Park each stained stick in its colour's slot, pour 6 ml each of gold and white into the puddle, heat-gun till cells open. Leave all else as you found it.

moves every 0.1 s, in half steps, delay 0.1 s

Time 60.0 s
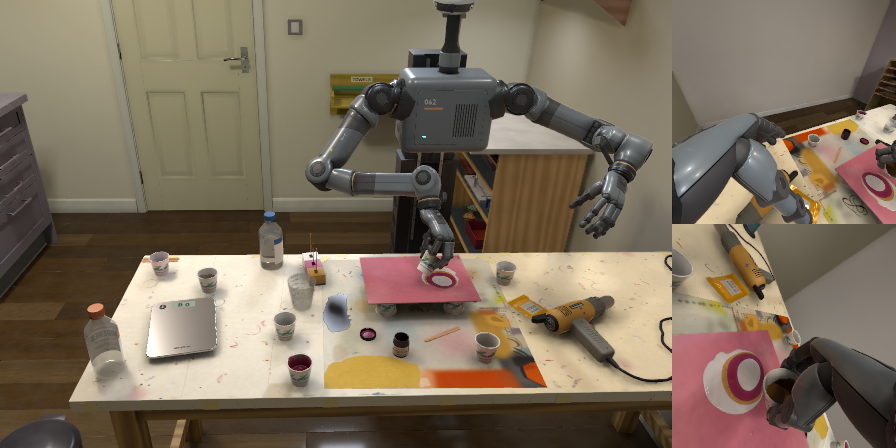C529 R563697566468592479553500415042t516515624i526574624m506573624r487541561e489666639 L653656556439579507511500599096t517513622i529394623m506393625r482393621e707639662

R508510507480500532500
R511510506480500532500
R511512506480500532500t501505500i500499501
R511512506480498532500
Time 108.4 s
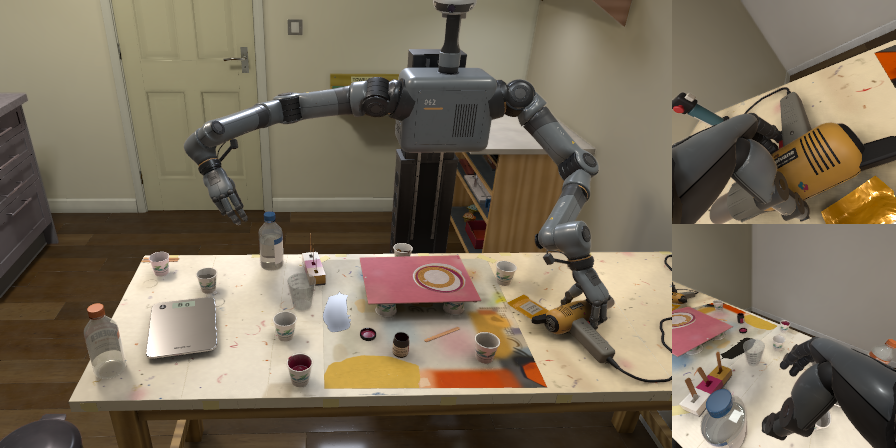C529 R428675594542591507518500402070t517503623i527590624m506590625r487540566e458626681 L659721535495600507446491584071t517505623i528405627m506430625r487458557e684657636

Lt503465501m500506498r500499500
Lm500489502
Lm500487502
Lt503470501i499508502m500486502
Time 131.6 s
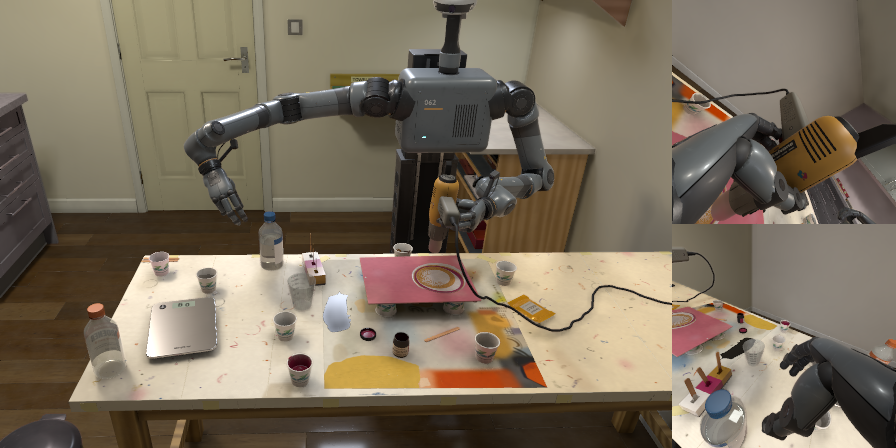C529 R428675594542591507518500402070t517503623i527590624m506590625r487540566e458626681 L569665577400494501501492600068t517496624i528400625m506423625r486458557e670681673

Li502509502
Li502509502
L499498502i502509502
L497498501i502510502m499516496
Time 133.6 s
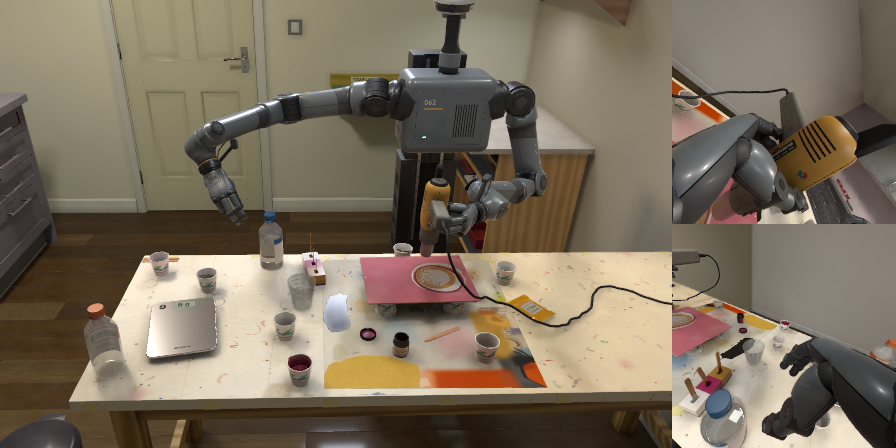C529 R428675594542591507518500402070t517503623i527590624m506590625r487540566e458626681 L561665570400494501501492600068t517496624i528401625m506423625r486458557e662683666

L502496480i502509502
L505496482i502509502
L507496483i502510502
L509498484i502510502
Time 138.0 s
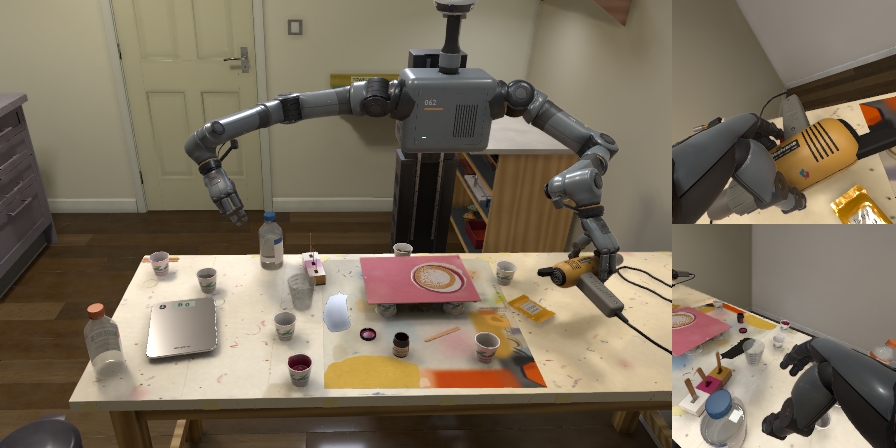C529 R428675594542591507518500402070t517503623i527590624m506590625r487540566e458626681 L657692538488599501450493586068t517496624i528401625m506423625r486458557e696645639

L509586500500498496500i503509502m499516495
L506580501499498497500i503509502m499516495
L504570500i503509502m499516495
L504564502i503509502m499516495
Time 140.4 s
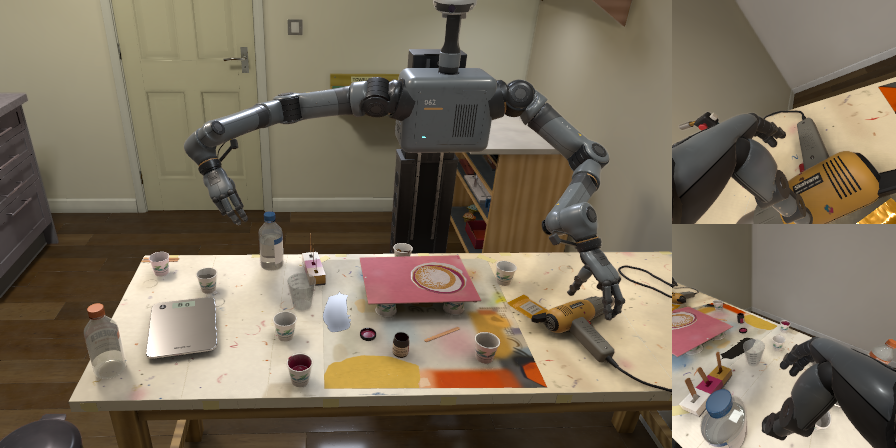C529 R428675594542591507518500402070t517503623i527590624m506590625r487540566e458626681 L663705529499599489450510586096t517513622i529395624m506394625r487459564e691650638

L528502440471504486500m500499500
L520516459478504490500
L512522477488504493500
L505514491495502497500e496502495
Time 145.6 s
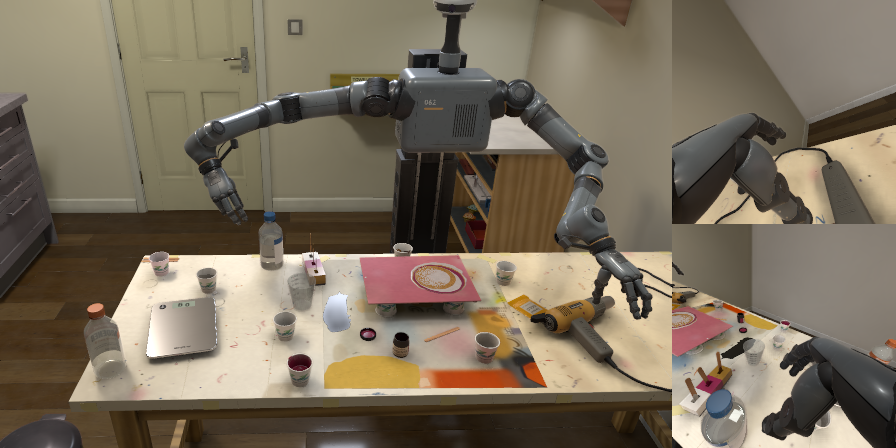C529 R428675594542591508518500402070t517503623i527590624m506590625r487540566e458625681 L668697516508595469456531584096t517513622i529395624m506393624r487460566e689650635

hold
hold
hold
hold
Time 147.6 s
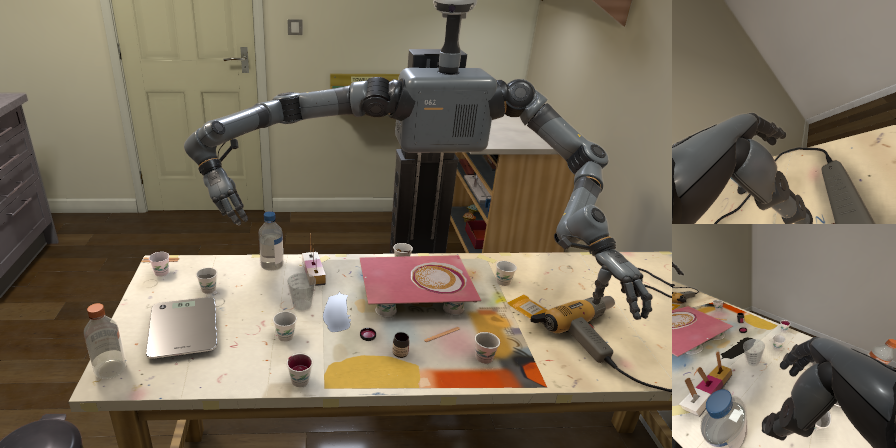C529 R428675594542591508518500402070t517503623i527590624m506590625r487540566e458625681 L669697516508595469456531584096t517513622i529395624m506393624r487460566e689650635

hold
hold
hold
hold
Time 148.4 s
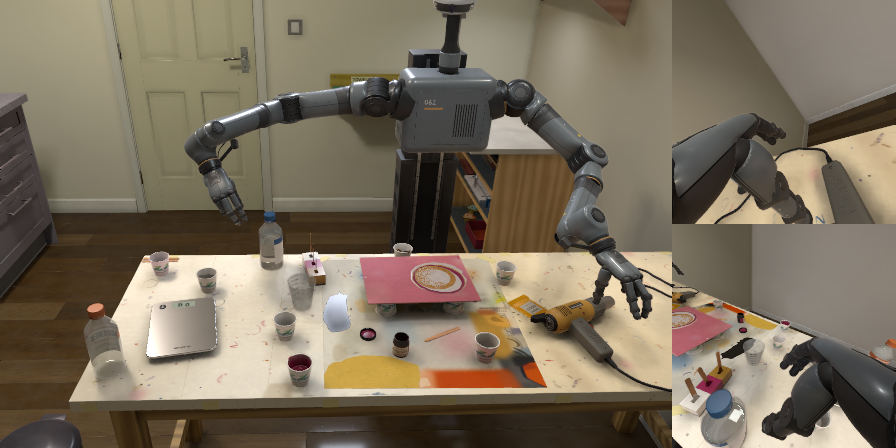C529 R428675594542591508518500402070t517503623i527590624m506590625r487540566e458625681 L669697516508595469456531584096t517513622i529395624m506393624r487460566e689650635

hold
hold
hold
hold
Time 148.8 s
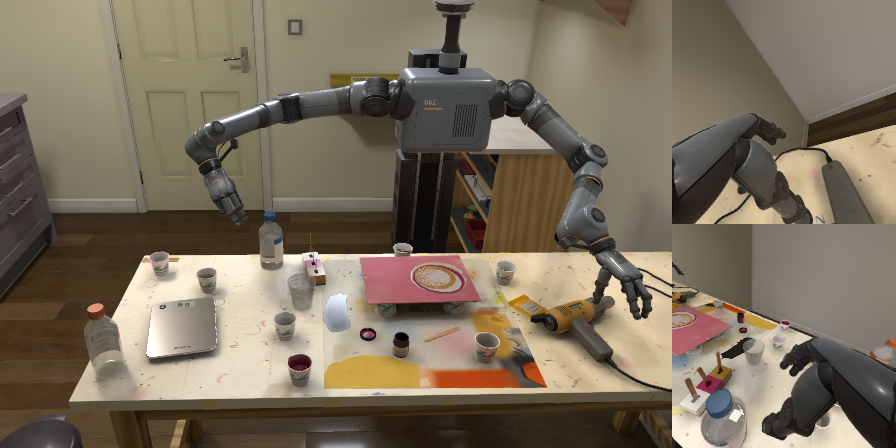C529 R428675594542591508518500402070t517503623i527590624m506590625r487540566e458625681 L669697516508595469456531584096t517513622i529395624m506393624r487460566e689650635

hold
hold
hold
hold
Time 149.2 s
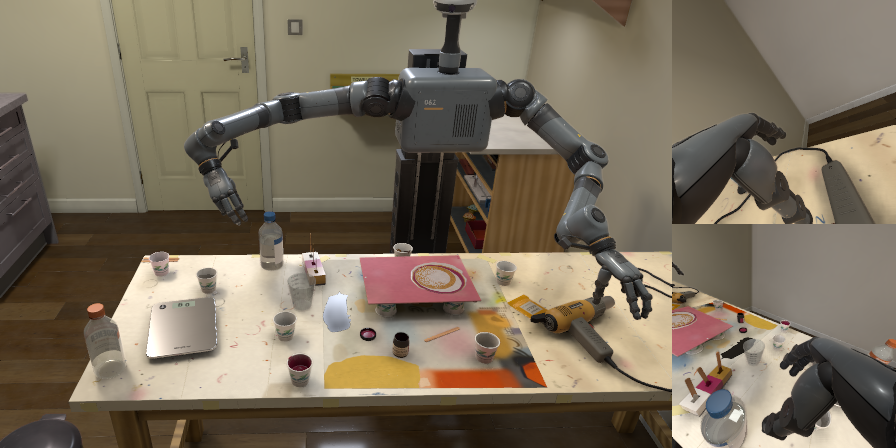C529 R428675594542591508518500402070t517503623i527590624m506590625r487540566e458625681 L669697516508595469456531584096t517513622i529395624m506393624r487460566e689650635

hold
hold
hold
hold
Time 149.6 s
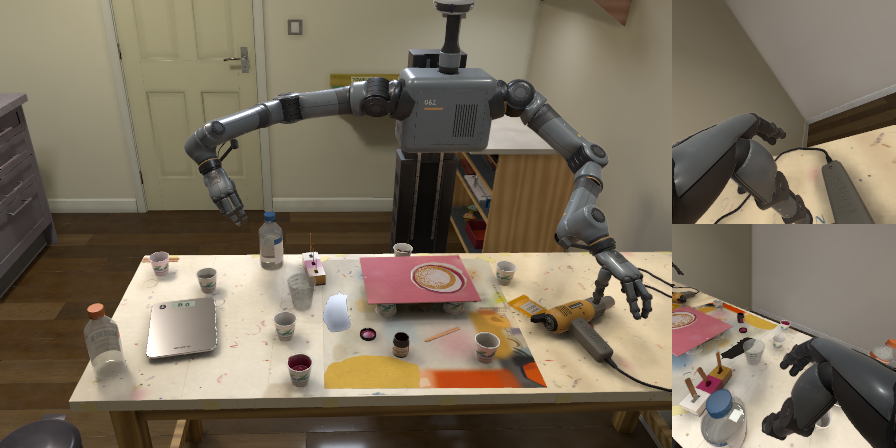C529 R428675594542591508518500402070t517503623i527590624m506590625r487540566e458625681 L669697516508595469456531584096t517513622i529395624m506393624r487460566e689650635

hold
hold
hold
hold
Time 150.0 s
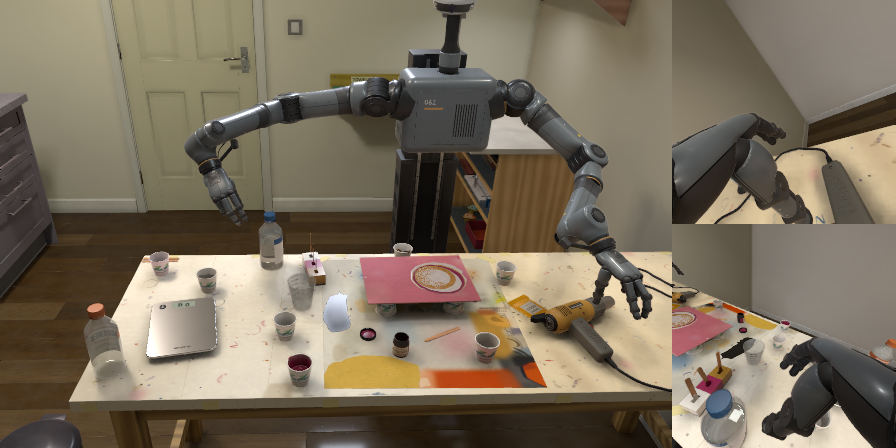C529 R428675594542591508518500402070t517503623i527590624m506590625r487540566e458625681 L669697516508595469456531584096t517513622i529395624m506393624r487460566e689650635

done
